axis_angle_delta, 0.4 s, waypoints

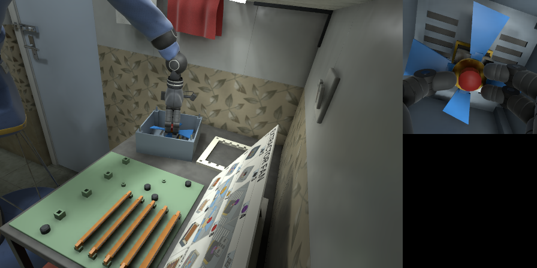R 611 -620 71, -2 0 -100, -59 -81 1, 31, tips 0 -28 159, 15 26 160, -15 26 160. Base. Camera 143 -1279 521, 60 62 -50, 76 -65 11

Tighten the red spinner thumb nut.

position: 0.1 0.1 0.0; rotation: 0.01 -0.01 1.00 38.0; gripper: 3.0; thumb: 0.0 0.3 0.0; index: 0.0 -0.2 0.0; middle: 0.0 -0.2 0.0
base: 0.0 0.0 0.0
